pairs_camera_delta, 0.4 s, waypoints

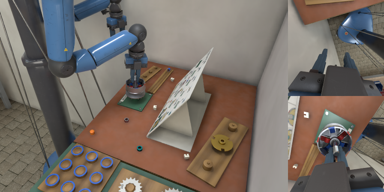R -42 -79 1066, -7 79 61, -98 7 -20, 12. L -140 -308 1244, 0 79 62, -76 41 -51, 49. Base. Camera 704, 1 -79 -62

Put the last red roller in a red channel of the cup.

R: position x=+0 y=+4 z=+2 rotation rx=+0.0 ry=-0.4 rz=-0.3 grip=-3 | L: position x=+0 y=+0 z=+0 | base forward=+0 left=+0 turn_left=+0.0
